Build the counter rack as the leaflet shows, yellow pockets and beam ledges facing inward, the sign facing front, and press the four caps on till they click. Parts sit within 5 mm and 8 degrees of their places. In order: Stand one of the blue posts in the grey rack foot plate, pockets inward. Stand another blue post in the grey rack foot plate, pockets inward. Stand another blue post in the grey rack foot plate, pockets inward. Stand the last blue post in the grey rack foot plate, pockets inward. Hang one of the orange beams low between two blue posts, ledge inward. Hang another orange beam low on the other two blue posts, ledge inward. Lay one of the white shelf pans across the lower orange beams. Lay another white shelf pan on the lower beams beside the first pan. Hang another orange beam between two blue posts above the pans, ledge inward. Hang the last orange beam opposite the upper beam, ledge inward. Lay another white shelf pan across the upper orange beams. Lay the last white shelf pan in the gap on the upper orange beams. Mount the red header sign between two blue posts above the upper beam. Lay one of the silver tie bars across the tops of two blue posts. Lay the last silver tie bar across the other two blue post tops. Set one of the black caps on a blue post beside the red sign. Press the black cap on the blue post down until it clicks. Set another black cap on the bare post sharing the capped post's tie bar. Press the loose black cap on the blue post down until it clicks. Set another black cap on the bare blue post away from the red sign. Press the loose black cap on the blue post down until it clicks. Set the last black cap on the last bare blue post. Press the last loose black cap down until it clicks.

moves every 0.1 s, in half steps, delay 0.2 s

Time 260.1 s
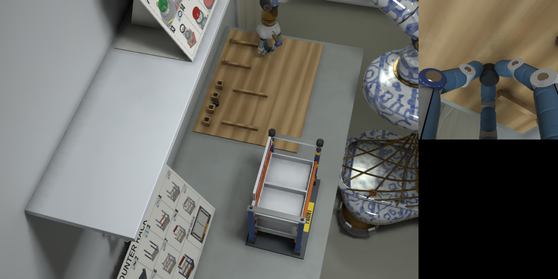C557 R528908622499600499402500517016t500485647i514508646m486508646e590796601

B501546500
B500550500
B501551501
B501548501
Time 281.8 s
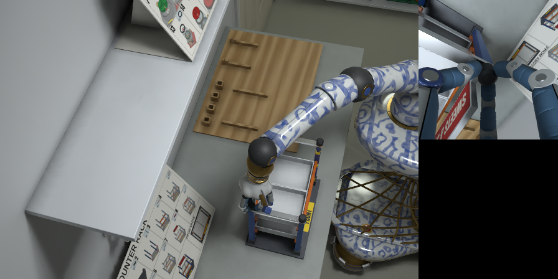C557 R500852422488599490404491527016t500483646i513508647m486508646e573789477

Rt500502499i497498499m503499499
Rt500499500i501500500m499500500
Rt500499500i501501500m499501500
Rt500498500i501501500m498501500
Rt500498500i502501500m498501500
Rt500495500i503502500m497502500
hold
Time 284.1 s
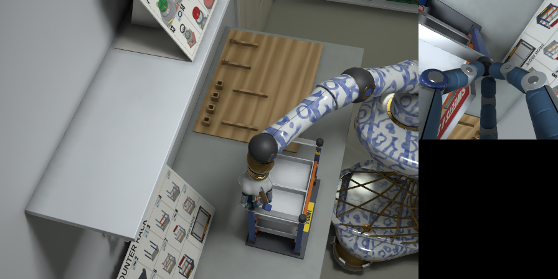C557 R500847422487599490404490527006t500487647i507504647m490506647e574788477

R500510500m501500499
R500514500t500503498i495497497m505497496
R500518500t500505496i492495494m509495494
R498522501i492495495
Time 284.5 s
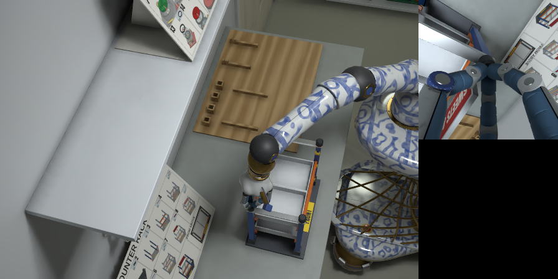C557 R500847422486599490404489527001t500491647i506504648m492505648e574788477

R498526501
R497528499t500505498
R497532499
R497536499
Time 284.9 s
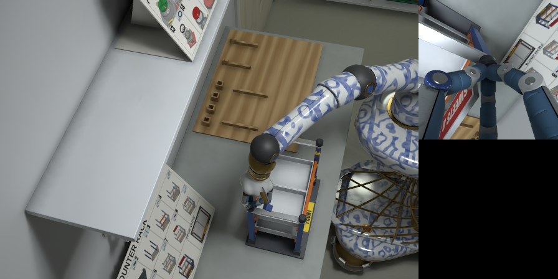C557 R500848422485598490404489527000t500491646i505502646m493504647e574787477

R497542499
R495504498500500500500m508495496
R495504498501500497500
hold
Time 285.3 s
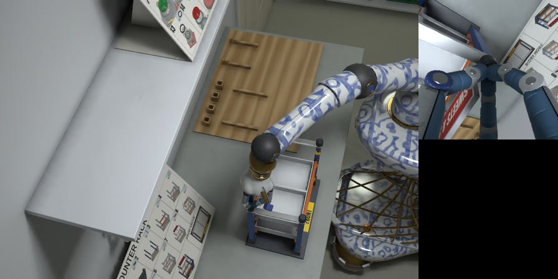C557 R501848422485598489405488527000t500491646i505503646m493504646e574787478

hold
R500506500
hold
R500504500
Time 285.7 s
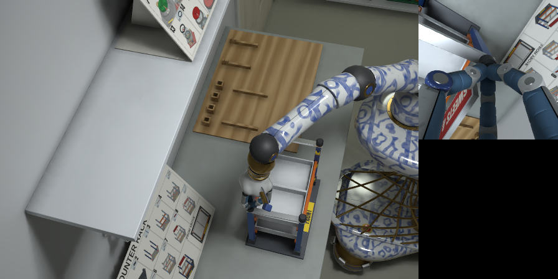C557 R500848422486598490404489527000t500491646i505503646m493504646e574787477

R502492499501500497500
R502474499
R503462503i492496495m508496495
R509462507t500506497i491495495m509495495
R508474506t500507497i490495494m511495494
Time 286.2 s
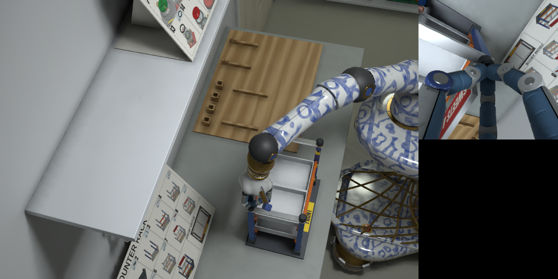C557 R500846422487599490404490527000t500491646i505502646m493503647e574788477

Rt500508496i489494493m512494493
hold
Rt500506496i490495494m510495494
Rt500502499i496498498m504498498
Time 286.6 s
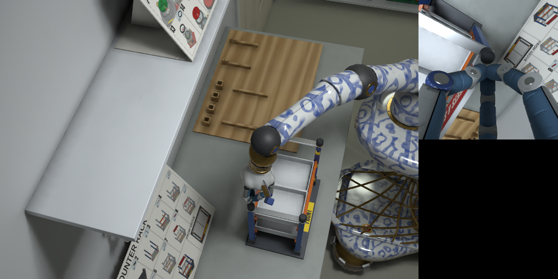C557 R501840423487599490404490527000t500492646i505502646m494503646e575786477

R509490507501500502500
R522480516t500502499i496498498m503498498
R538464523t500490504i508505503m492505503
R545454527t500461507i537522507m464521507
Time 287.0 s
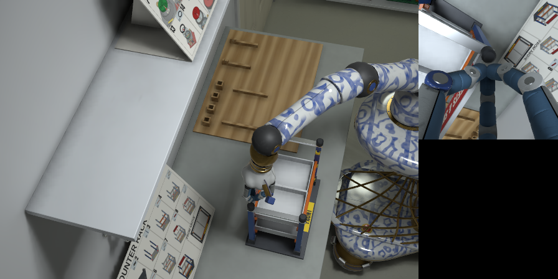C557 R503839424486599491404489527000t500491646i506502647m493503647e576784478

R558456533t500438503i558534503m441535502
R571466539t500444497i556532496m446532496
R579472545t500464492
R582476546t500484495
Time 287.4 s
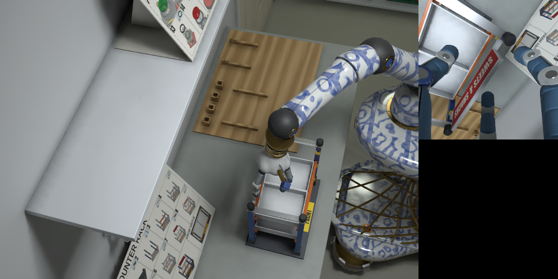C557 R514830430485598490404489527097t500442653i547527654m451528654e585770486

R582476546i505504498
R581476544i501502499
R579476545
R576478543t500501500
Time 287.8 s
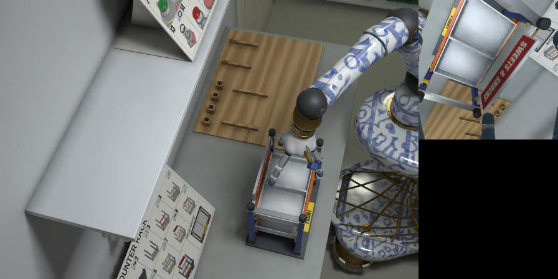C557 R531825440485598490405488528142t500417647i571541647m429541647e602756496

R564482537
R547486526
R524492513
R508496504
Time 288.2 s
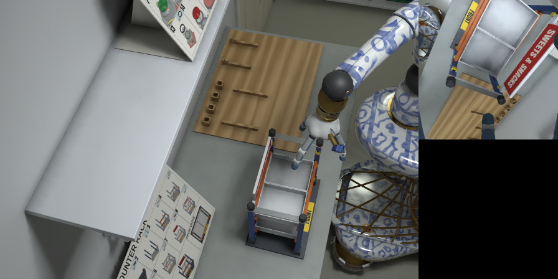C557 R546821449485598490405488527142t500418647i571541647m429541647e619749503

hold
hold
hold
hold
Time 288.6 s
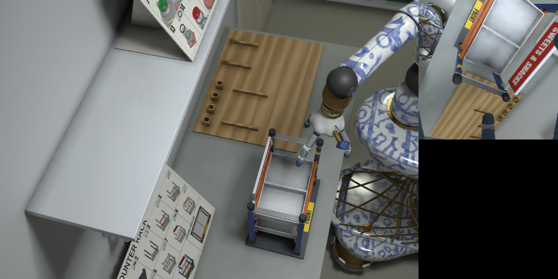C557 R548820450486599490404489528142t500418647i571541647m429541647e622748504

hold
hold
hold
hold
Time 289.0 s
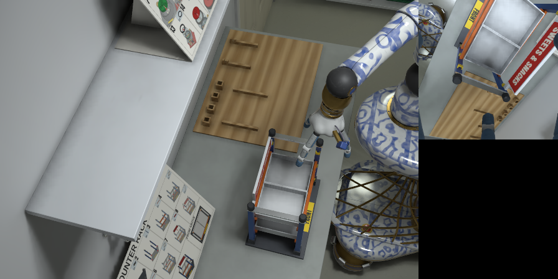C557 R548820450486599490404489527142t500418647i571541647m429541647e622748504

hold
hold
hold
hold
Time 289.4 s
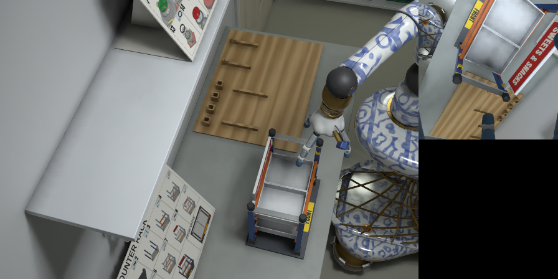C557 R548820450486599490404489527142t500418647i571541647m429541647e622748504

done
